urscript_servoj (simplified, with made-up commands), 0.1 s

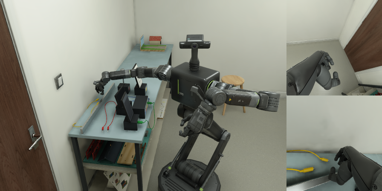R joints -29 70 39 67 40 -68 62, 238 -826 61, 0 0 -100, 1 -100 0, 12, tips 18 28 107, 18 66 108, 6 44 74, -10 41 66, -22 39 60. L joints 140 68 -117 100 103 -63 83, 508 299 388, 17 -70 -70, -81 -50 30, 14, tips 17 -27 106, 17 -67 107, 6 -44 74, -10 -41 67, -22 -39 60. Torso joints 287. Base. Camera 1245 889 1078, -58 -66 -47, -73 68 -5
right: servoj([-0.5057, 1.2196, 0.6754, 1.1716, 0.7015, -1.1943, 1.0783])
right: rq_move(223)
right: set_thumb([0.018, 0.028, 0.107])
right: set_index([0.018, 0.066, 0.108])
right: set_middle([0.006, 0.044, 0.074])
right: set_ring([-0.010, 0.041, 0.066])
right: set_little([-0.022, 0.039, 0.060])
left: servoj([2.4463, 1.1935, -2.0365, 1.7453, 1.8060, -1.1014, 1.4557])
left: rq_move(219)
left: set_thumb([0.017, -0.027, 0.106])
left: set_index([0.017, -0.067, 0.107])
left: set_middle([0.006, -0.044, 0.074])
left: set_ring([-0.010, -0.041, 0.067])
left: set_little([-0.022, -0.039, 0.060])
set_torso([0.287])
set_base([0.000, 0.000, 0.0000])

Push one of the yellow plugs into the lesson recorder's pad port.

right: servoj([-0.4794, 1.2633, 0.5751, 1.1381, 0.7420, -1.1565, 1.1273])
right: rq_move(221)
right: set_index([0.017, 0.066, 0.108])
right: set_middle([0.006, 0.043, 0.075])
right: set_ring([-0.010, 0.040, 0.065])
right: set_little([-0.021, 0.039, 0.060])
left: servoj([2.4487, 1.1927, -2.0352, 1.7439, 1.8076, -1.1042, 1.4551])
left: set_middle([0.006, -0.043, 0.074])
left: set_little([-0.021, -0.039, 0.060])
set_torso([0.286])
set_base([0.000, 0.000, -0.0002])
